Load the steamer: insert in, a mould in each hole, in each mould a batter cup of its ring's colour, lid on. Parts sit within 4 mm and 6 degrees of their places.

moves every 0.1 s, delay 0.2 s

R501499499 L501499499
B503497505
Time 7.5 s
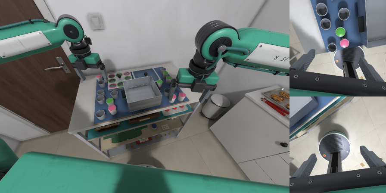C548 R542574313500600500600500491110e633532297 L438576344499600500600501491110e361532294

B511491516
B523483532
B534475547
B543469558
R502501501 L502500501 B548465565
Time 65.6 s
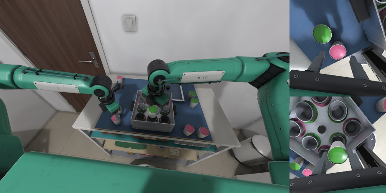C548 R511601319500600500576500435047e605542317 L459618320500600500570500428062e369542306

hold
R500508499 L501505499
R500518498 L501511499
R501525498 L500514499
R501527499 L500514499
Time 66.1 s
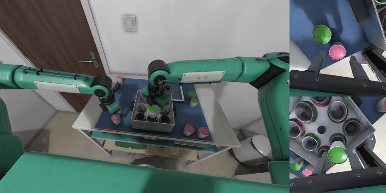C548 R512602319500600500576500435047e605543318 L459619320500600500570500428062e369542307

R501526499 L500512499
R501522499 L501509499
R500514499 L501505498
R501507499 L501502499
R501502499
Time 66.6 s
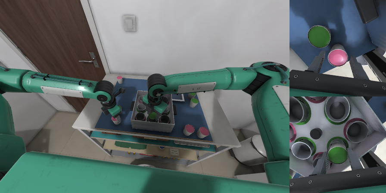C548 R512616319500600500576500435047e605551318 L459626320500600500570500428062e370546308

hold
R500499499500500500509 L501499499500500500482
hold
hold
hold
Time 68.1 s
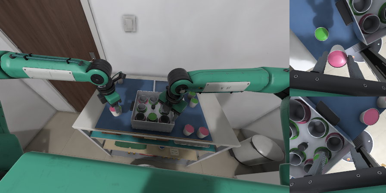C548 R532606314500600500572500431062e623546308 L464600320500600500568500427048e371534307

R549508486500504499500e542506455 L551495497
R543516487500505499500 L549505497500502500500
R535521489500505500500 L542512497501502500500
R522523493500503500500 L527517498500502499500
R510521496500503499500 L513518499500502499500
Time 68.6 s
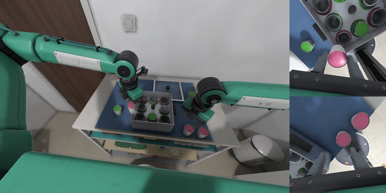C548 R557612308500600500566500425062e646549285 L489596320499600500565500424048e394525322

R501512498 L503512500
hold
hold
hold
hold
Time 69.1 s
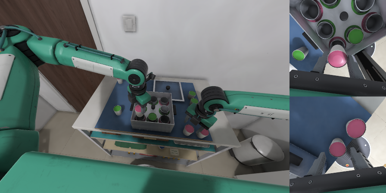C548 R562619306500600500564500423062e651554279 L494602319500600500563500423048e403528327

hold
R498499500
R498499500 L498499499
R498499500
hold
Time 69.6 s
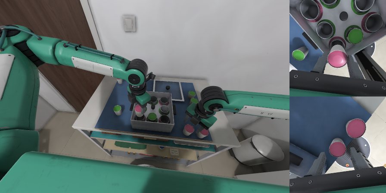C548 R562619307500600500564500423062e650554279 L494602320500600500563500423048e403528327

hold
hold
R500505499 L500509499
R500511499 L500519499
R500514499 L500525499e504512505
R499513499 L500527500e505512505
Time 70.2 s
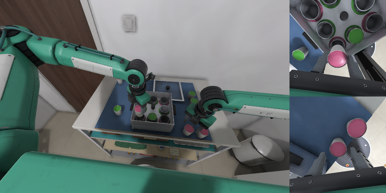C548 R561620307500600500564500423062e650555280 L494603320500600500563500423048e403529327

R499511499 L499526499
R499508499 L499521499
R499505499 L499514499
R499503499 L500507499
hold
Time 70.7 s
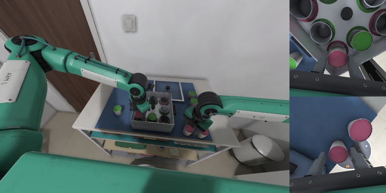C548 R561627307500600500564500423062e650558280 L494618319500600500563500423048e405537330

L499500499
R500499499500500500482 L499500499500499500510
L499500499500499500508
L499500499500500500500
hold
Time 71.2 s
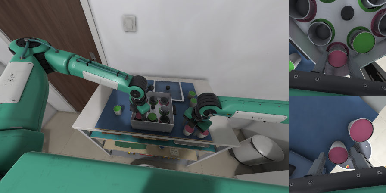C548 R561627307500600500564500423062e650559280 L494619320500600500564500423052e405537330

R499497499 L499497499
R499487499 L499484499
R499476499e501487500 L498471500
R497465499 L490465503
R495457500 L480468507
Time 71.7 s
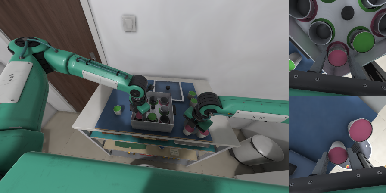C548 R561624307500600500564500423047e650556279 L494615319500600500564500423056e404534329

R490454502 L468479513
R483456505e488476515 L459491518500500500506e458500478
R474464508e481476525 L456498520
R466472511 L456501520
R460483513 L457507520
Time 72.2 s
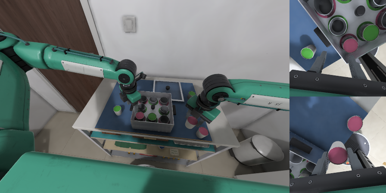C548 R558604308500600500564500423047e647547283 L482604325500600500564500423058e390531321

R457494514 L459514518
R458502513 L467522514
R462506512 L476527510
R473509508e475502521 L487526506e494511497
R484511505e486502512 L495521502
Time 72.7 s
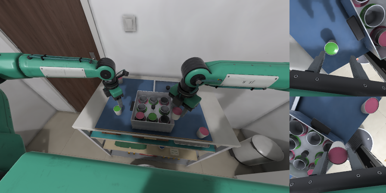C548 R537597315501600500563499423047e630540302 L461610335500600500564499423062e373538309

R494508501e495503505 L500511499
hold
L502499499
L501499499
hold
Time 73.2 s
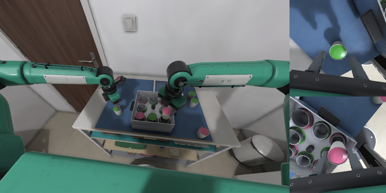C548 R529601317501600500563500423047e621541308 L457619336500600500564500423062e371542308

hold
R501499499 L501499499
R502499499 L502498499
hold
L501499499
hold
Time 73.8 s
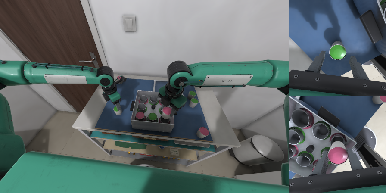C548 R529601317500600500563500423047e622541308 L457619336500600500564500423062e371542308

hold
R500508498 L500505499
R500518498 L500511499
R500525498 L500514499
R501527499 L501514499
R501526498 L501512499
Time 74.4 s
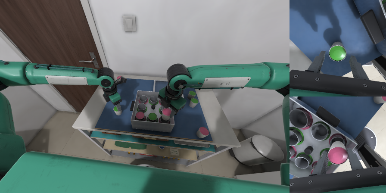C548 R529605317500600500564500423047e622544308 L457621337500600500564500423062e371543309

R500521498 L500508499
R500514499 L500505498
R501507499 L500502499
R501503499
L501499499
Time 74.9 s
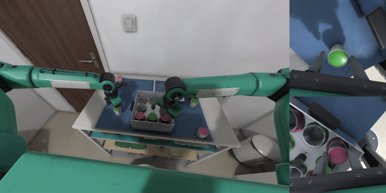C548 R529617317500600500564500423047e621551309 L457627336500600500564500423062e372546310

hold
R500499499500500500509 L501499499500500500483
hold
hold
hold
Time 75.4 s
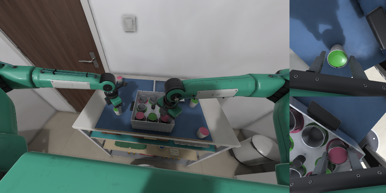C548 R529618317500600500564500423051e621552309 L458627336500600500564500423048e372546310

R501497499 L500497499501500500497
R501484499 L500488499
R502471500 L500476498500500500500
R511465505e511480490 L501468498500501500500e499485497
R522467513e519482483 L503465498500502500500e503482499
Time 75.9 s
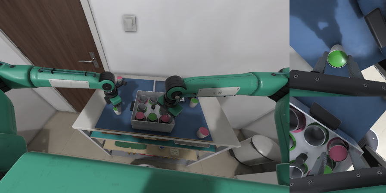C548 R529614317500600500564500423056e622550309 L458624336500600500564500423047e372545309

R533476520e525491479 L507464499500503500500
R540486525e528497476 L511464499500503500500
R544493528 L516466499500503501500
R544497528500500500506 L521470498500503500500
R544499527 L527476498500503500500
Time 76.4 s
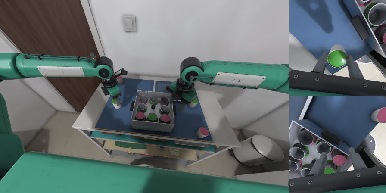C548 R544601328500600500564500423056e632543300 L461606337500600501560500420047e372536308

R543500527 L531482498500503500500
R543502528 L535489499499504500500
R543505528 L536495499500504500500e535493521
R542510527 L537500498500503500500e535493520
R539516525 L536502498500503500500e535497519
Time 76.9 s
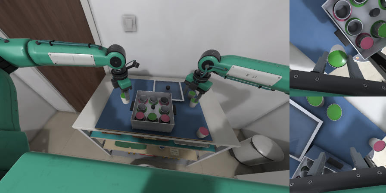C548 R567602343500600500564500423062e643546289 L476597337500600500555500417047e384530316

R532524521 L534504499500503499500e533500517
R524528516501500500500 L529507499500503499500
R514527509 L520510499500503500500
R506522503 L511510499
R500512500 L504506499
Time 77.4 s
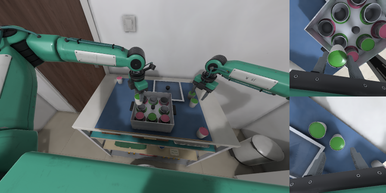C548 R584614355500600500564500423062e646552285 L494600337500600500550500414047e401528326

hold
R498499499 L498499498501501499500
L499499499
hold
hold
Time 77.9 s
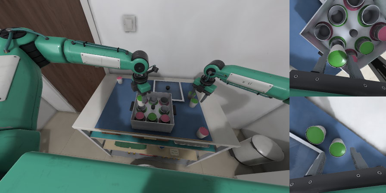C548 R585619356500600500564500423062e646554285 L496602337500600500549500413047e404530328

hold
R498498499 L498499499
R497498499
hold
hold
hold
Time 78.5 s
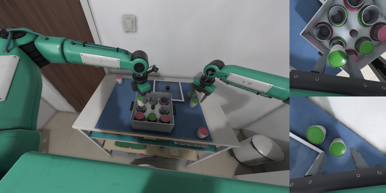C548 R585619356500600500564500423062e646554285 L496602337500600500549500413047e404530328

R499505499 L499509498
R499510499 L500519498
R499514499e497503504 L500526499
R499513500 L499527500
R499511499 L499526499e504512504
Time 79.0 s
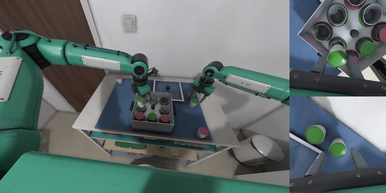C548 R585622356500600500564500423062e646555286 L496607337500600500549500413047e405534329

R499508499 L499521498500499500500
R499505499 L499514499
R499503499 L499507499500500500500
L499502499
L499500499
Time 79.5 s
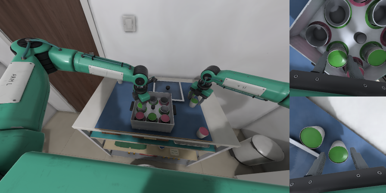C548 R584627356500600500564500423062e645557286 L496619336500600500549500413047e406538330

R500498499500500500482 L499500499500500500509
hold
R499499499
hold
R499497499 L499496499
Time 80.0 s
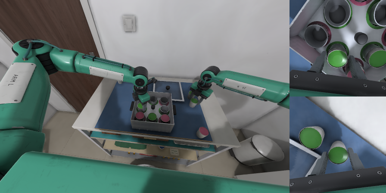C548 R585627356500600500564500423047e646557286 L496619336500600500549500413056e406538330

R499488499 L499484499
R499476499 L498472501
R496466498 L491470512
R492462498500499500500 L482476526500499500500
R485463499500498500500 L475485537500498500500e483497492
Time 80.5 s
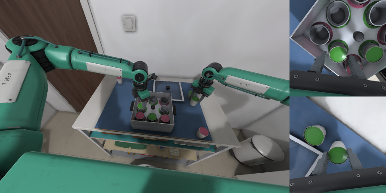C548 R584621356500600500564500423047e646555285 L495612337500600500549500413056e405536329

R477466500500497500500 L472494541500497500500e484500493
R470472499499497500500 L472498543500497500500e486505495
R465476498499497500500 L472499543500497500500e490507497
R461483498500497500500 L472500542e492508498
R459488498 L473500542501498500506e495506499
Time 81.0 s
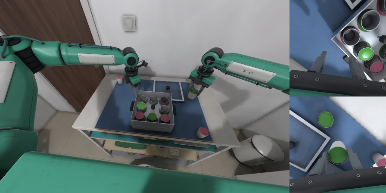C548 R574603356500600500567500426047e642548289 L482606358500600500553500415056e397534325

R459492498500498500500 L473499542501497500500e498505500
R459495498500497500500 L473499542501497500500e500506501
R458497499500497500500 L473500542500497500500e504506503
R458498499500497500500 L473500542
R458499498e471496522 L473501542501498500500
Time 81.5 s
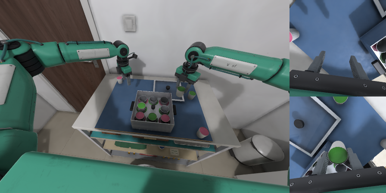C548 R552599355500600500570500429047e631544301 L468606381500600500557500418062e394537324

R459499498501498501500 L473503542501497500500
R459499498501497501500 L474506542501497500500
R460500498500497500500 L475510540501497500500
R462501499500497500500 L477515537501497500500
R465502498500498500500 L481519531
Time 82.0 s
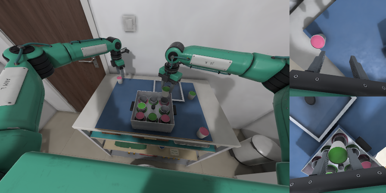C548 R530599354500600500574500432047e616543312 L453609404500600499560499420062e398542327

R473503498500498500500 L488520519501498501500
R481504498 L495519509501498501500e514511505
R491502498 L499512502
R498500498 L501502500
hold
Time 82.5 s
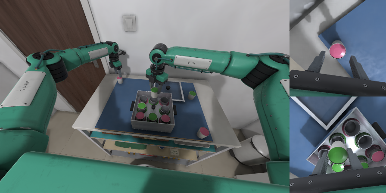C548 R514601353501600500576499435047e602543318 L445619416500600500563500423062e407549331

hold
L501499498
hold
R502500499
hold
hold
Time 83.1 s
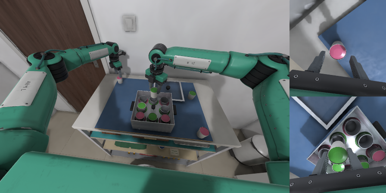C548 R514601353500600500576500435047e602543318 L445619416500600500563500423062e407549331

hold
R502508499 L501504499
R502518499 L501510500
R502526500 L502513500
R501528500e498512502 L501513499
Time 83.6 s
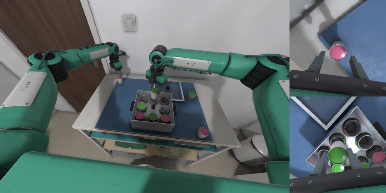C548 R515603353500600500576499435047e602544319 L445620417500600500563500423062e407550332

R500526499 L500511499
R500521498 L500508498
R501514498 L501504498
R501507499 L501502498
R501502499
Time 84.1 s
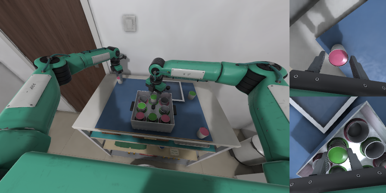C548 R515618353500600500576499435047e602552319 L445627417500600500563500423062e408554332

hold
R500500499500500500510 L500498499500500500482
R500500499500500500509
hold
hold
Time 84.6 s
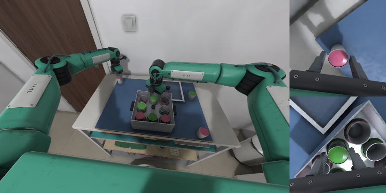C548 R515619353500600500576500435056e602552319 L445627417500600500563500423049e408554332

R501496499 L501497498
R501484499 L501487498
R503472496 L501475498
R516472485 L503461495
R531480473500501500500 L507452489e498476498
R542487466500502500500 L516452480e494474495
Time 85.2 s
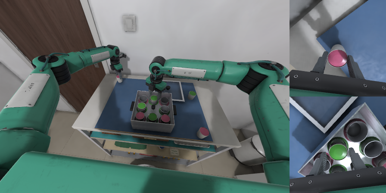C548 R516613353500600500576500435056e603549318 L446623417500600500563500423048e407552331

R545493464500503500500 L523458472e493476494
R545497464500504500500 L528468465
R544498464500504500506 L530476462
R544499463500503500500 L533485459
R544500463500503500500e540500460 L534490457e498490497
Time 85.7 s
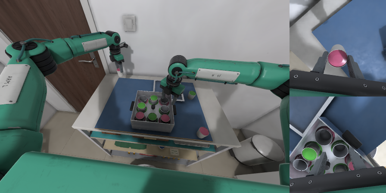C548 R536606337500600500573500432056e624546306 L454601406500600501564501423048e401538328

R544501463499503499500 L535494456e502490499
R544503463499503499500 L535496457
R544506463499503500500 L535499457
R542509465500503500500 L535499457
R538514468500504499500 L534500456e513494504
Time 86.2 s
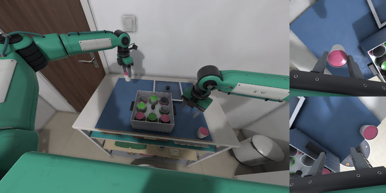C548 R560607319500600500569500428062e647547284 L473596384500600501564501423048e399533326

R532519472500504499500 L533501457e515493504
R522522481 L531504460
R511521490499502500500 L528507464
R503512496 L520511473
R500503499 L512513483
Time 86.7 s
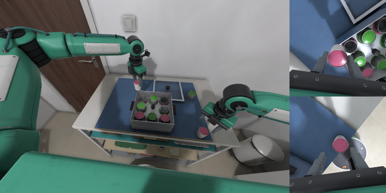C548 R579615304500600501565501424062e660553258 L491597363500600501564501423048e404529328

L505508492
hold
hold
hold
hold
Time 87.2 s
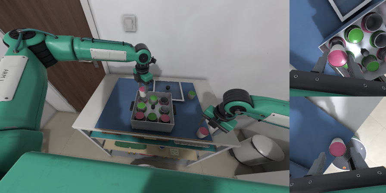C548 R580619303500600500564500423062e661554256 L498602354500600500564500423048e408531330

hold
R497499500
hold
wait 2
R499505499 L498508498
R500510499e498500503 L498519498
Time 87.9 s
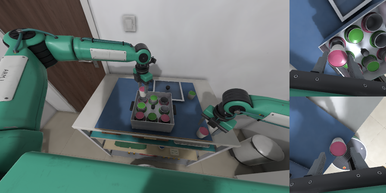C548 R580619303500600500564500423062e660554257 L498602354500600500564500423048e408531330

R500513500 L498526499
R499512500 L499527500e505511504
R499511499 L499526499
R499508498 L499521499
R499505499 L499514499
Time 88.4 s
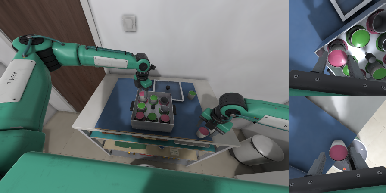C548 R580625304500600500564500423062e660555258 L497613354500600500563500423048e409535331

R499502500 L499508499
R499501499
hold
R499499499
R499499499500500500482 L499500499500500500510
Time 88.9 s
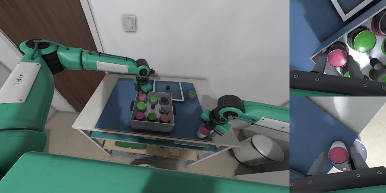C548 R580627304500600500564500423062e660556258 L497619354500600500563500423048e410539332

L499500499500500500508
R499499499
hold
hold
hold
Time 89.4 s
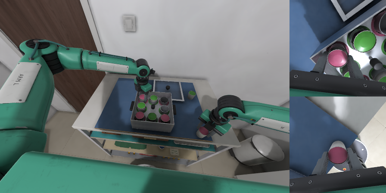C548 R580627304500600500564500423047e660556258 L497619354500600500563500423056e410539332

R499497499 L499496499
R499487499 L499484499
R499475499 L497471498
R497462502 L488461496e488480492
R492454505 L476459494
